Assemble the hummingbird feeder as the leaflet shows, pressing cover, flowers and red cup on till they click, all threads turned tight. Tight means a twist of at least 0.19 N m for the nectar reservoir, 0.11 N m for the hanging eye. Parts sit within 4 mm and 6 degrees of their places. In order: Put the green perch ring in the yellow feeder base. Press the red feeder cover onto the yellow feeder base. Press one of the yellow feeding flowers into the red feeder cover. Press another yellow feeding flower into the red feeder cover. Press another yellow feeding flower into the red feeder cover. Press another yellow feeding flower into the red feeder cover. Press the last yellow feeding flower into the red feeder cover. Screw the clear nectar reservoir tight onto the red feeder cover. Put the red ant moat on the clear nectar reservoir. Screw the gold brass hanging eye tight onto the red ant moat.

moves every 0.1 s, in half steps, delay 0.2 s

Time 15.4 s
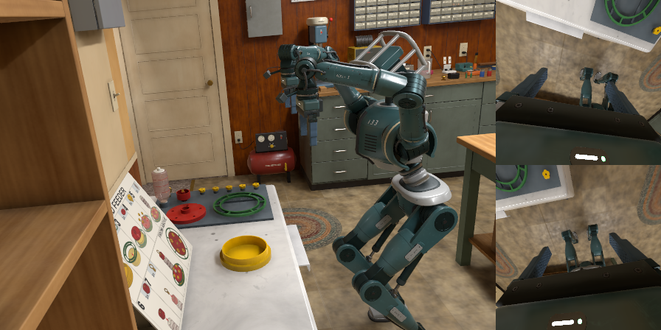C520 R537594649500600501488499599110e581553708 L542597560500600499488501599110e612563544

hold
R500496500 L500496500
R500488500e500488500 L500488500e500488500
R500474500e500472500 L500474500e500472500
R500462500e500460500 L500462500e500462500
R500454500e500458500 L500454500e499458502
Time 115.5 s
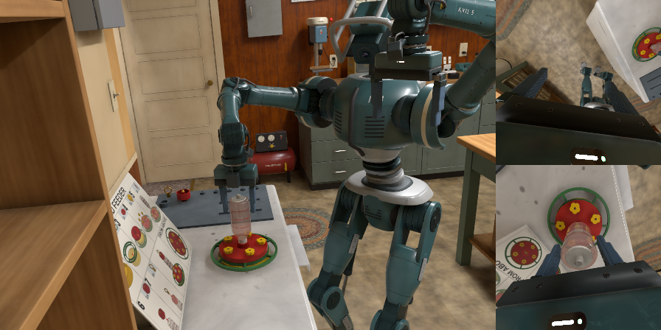C520 R487629507500600500600500491067e486560581 L575557447500600499432501574110e641523476

R500500500500392500500
R500498500502392501500
R500500500500390500500
R500502500500390500500
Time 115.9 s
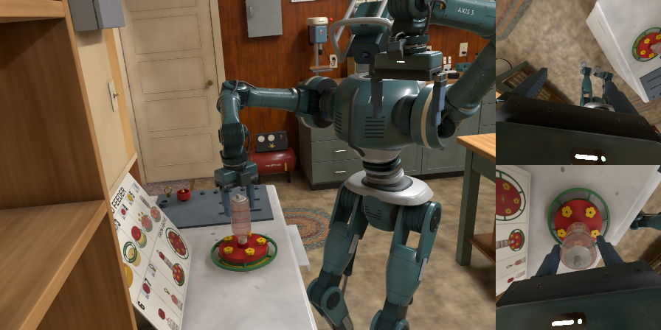C520 R487629507500600500567500575067e485563581 L575557447500600499432501574110e641523476

R499500502500392500500
R500500500500392500500
R501500498500390500500e500502500
R500500500502390501500
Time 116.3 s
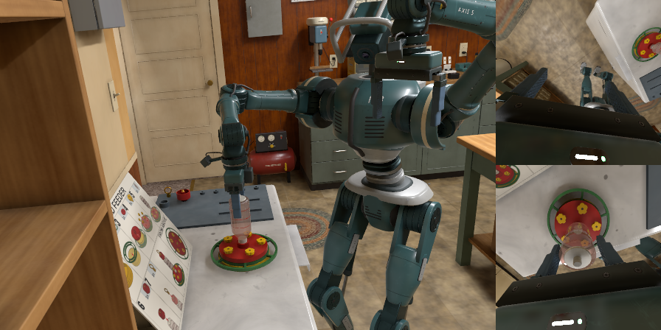C520 R487630507500600500501500600067e484565582 L575557447500600499432501574110e641523476

R500500500502390501500
R500502500500390500500
R500500500500392500500
R500500500500398500500
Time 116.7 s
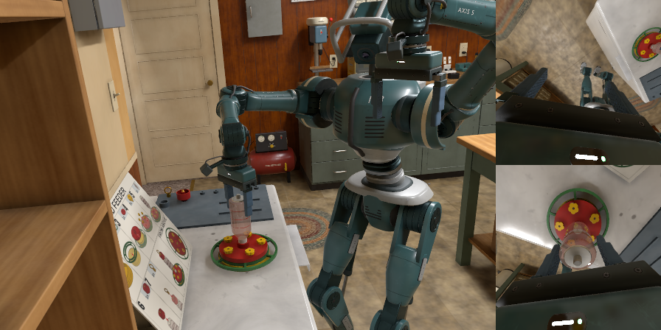C520 R487630507500600500426500568067e484567582 L575557447500600499432501574110e641523476

R500500500500436500500
hold
hold
R500500500500500500500
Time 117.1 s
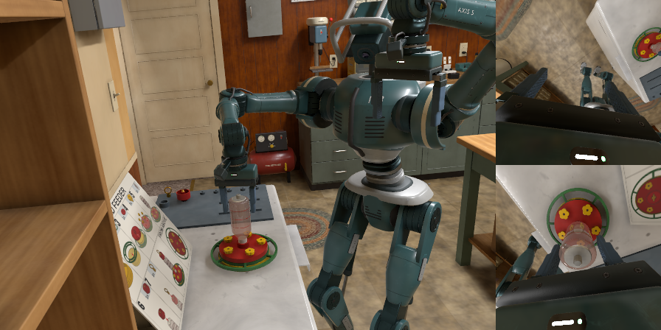C520 R487630507500600500401500515067e483569582 L575557447500600499432501574110e641523476

R500500500500500500460
R500500500500500500460
R500500500500500500460
R500500500500500500460
R500500500500500500490
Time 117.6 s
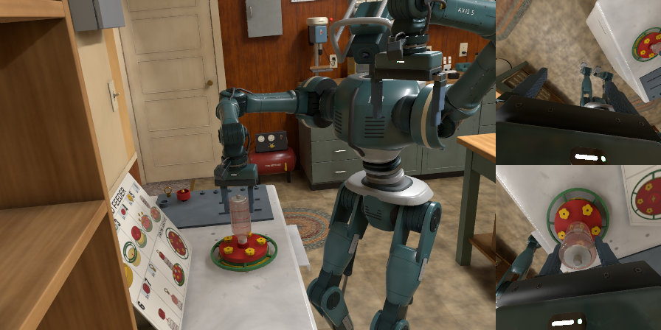C520 R487630507500600500401500515055e483569582 L575557447500600499432501574110e641523476

R500500500500500500490
R500500500500500500490
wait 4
R500502500
R500506500500508500500
R500506500500546500500
R500506500500588500500e503488497
R500506500500606500500
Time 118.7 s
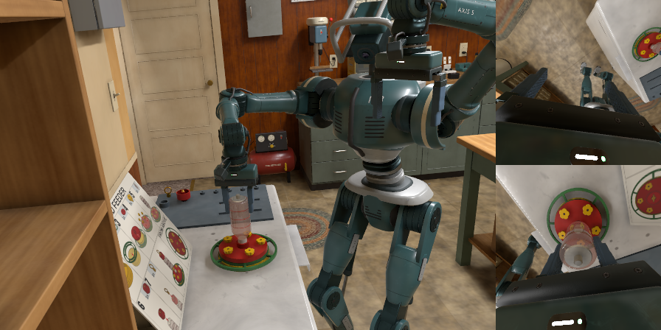C520 R487630507500600500402500522054e484569582 L575557447500600499432501574110e641523476

R500506500500610500500
R500506500500610500500
R500506500500612500500
R500506500500612500500
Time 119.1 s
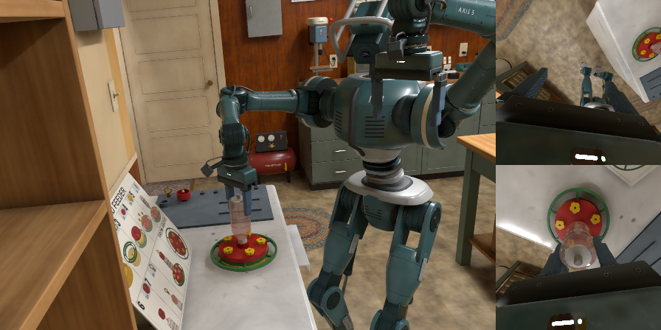C520 R487630507500600500437500578054e484567582 L575557447500600499432501574110e641523476

R500506500500610500500e503490500
R500506500498610499500
R500506500498612499500
R500506500500612500500
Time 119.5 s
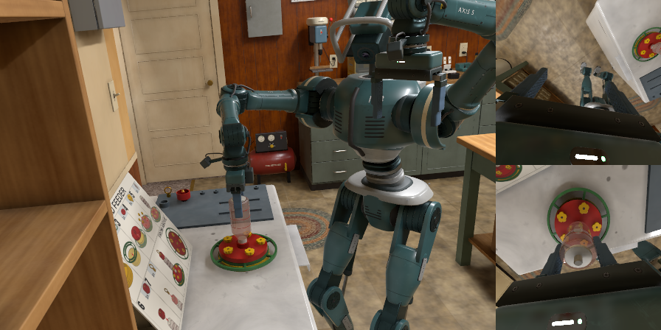C520 R487630507500600500515500599054e484565581 L575557447500600499432501574110e641523476

R500506500500610500500e504488498
R500506500498610499500
R500506500498612499500
R500506500500612500500
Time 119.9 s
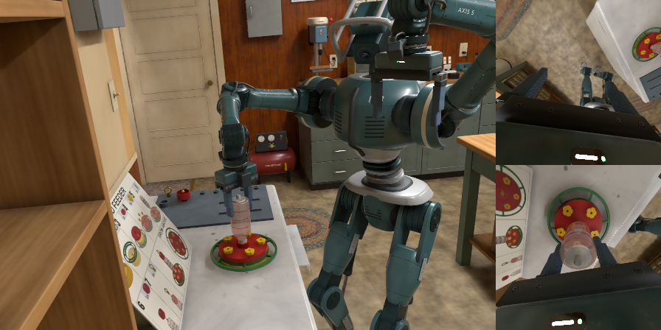C520 R487630506500600501583500556054e485563581 L575557447500600499432501574110e641523476

R502506501499610502500e504486498
R502506501499610502500
R500508500500610500500
R500508500500612500500
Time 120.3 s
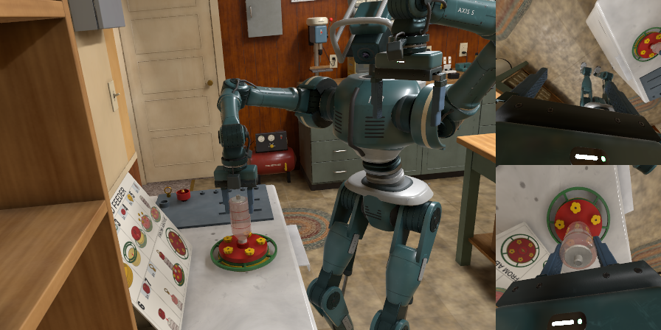C520 R487630507500600500597500476054e486560580 L575557447500600499432501574110e641523476

R500506500499612502500e507482498
R501506498499610502500
R501506498499610502500
R501506498499610502500
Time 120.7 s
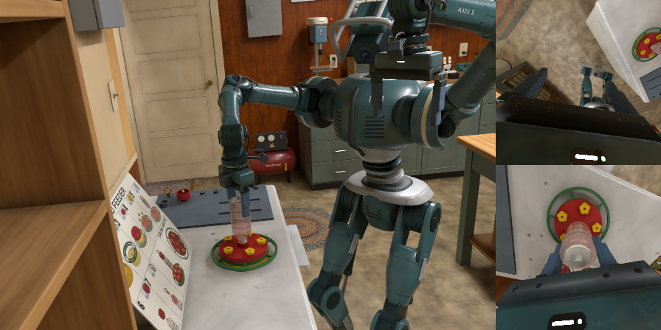C520 R487630507500600500539500408054e488556580 L575557447500600499432501574110e641523476

R500506500500612500500e511480494
R500506500500612500500
R500506500500610500500
R500506500500610500500
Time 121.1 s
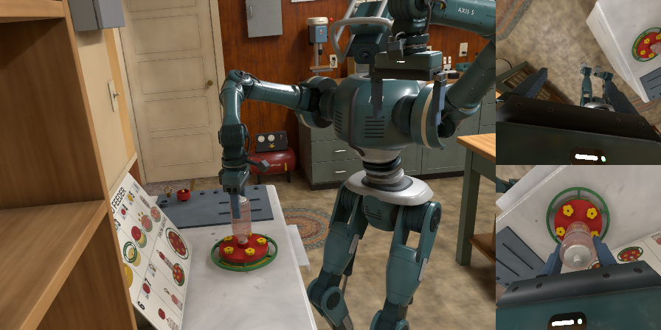C520 R487630507500600500468500405054e489554579 L575557447500600499432501574110e641523476

R501506498500604500500
R500504500500566500500
R500502500500524500512
R500500500
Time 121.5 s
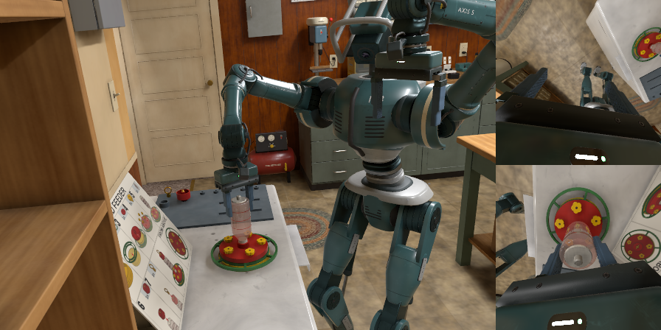C520 R487631507500600500407500463054e492550577 L575557447500600499432501574110e641523476

hold
hold
R500500500500492500500
R498500499500456500500
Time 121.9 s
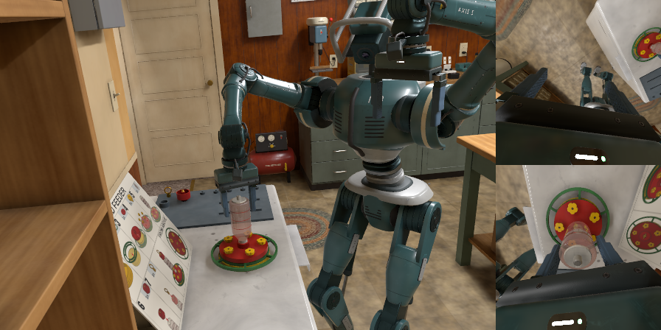C520 R487631507500600500406500467066e492549577 L575557447500600499432501574110e641523476

R498500499500416500500
R500500500500396500500
R500500500499392502500
R500502500499394502500
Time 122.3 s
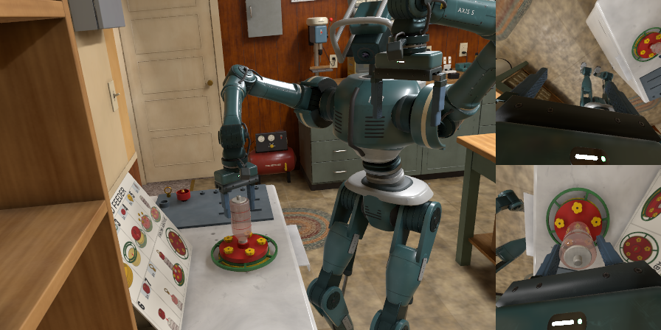C520 R487631507500600500421500438066e491551578 L575557447500600499432501574110e641523476

R500500500500394500500e495510503
R499500502502392501500
R500500500502392501500
R500502500500394500500
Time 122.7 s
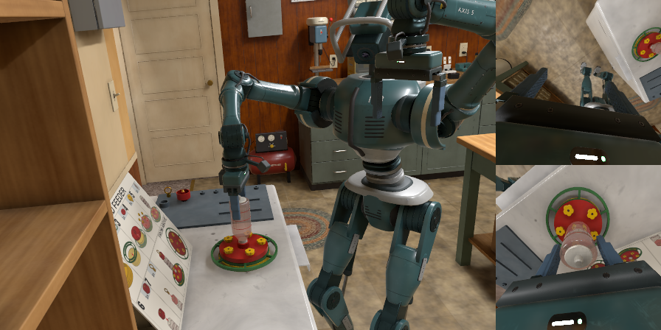C520 R487631507500600500490500400066e488555579 L575557447500600499432501574110e641523476

R500500500500394500500
R500500500500394500500
R500500500500394500500
R500500500500392500500
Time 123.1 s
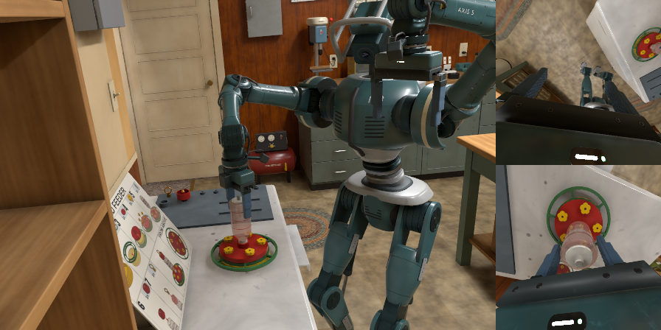C520 R487631507500600500566500424066e487558580 L575557447500600499432501574110e641523476

R500500500500392500500
R500500500500394500500e497508503
R500500500500394500500
R500500500500392500500
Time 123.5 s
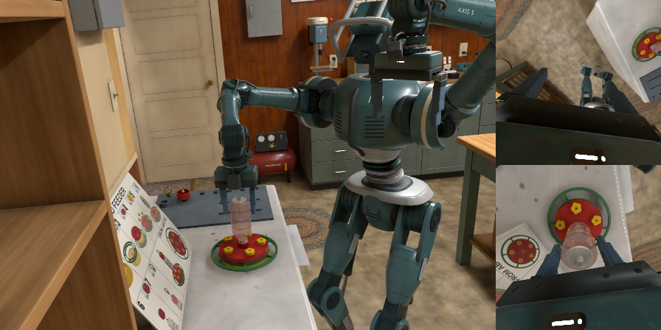C520 R487631507500600500600500496066e485562581 L575557447500600499432501574110e641523476

R499502502500392500500
R500500500500394500500
R500500500500394500500e499504502
R500500500500394500500
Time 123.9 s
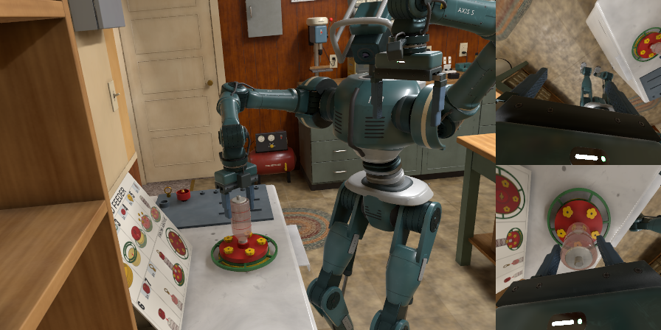C520 R487631507500600500572500569066e485564581 L575557447500600499432501574110e641523476

R500500500500400500500
R500502500500438500500
R500500500500478500500
R500500500
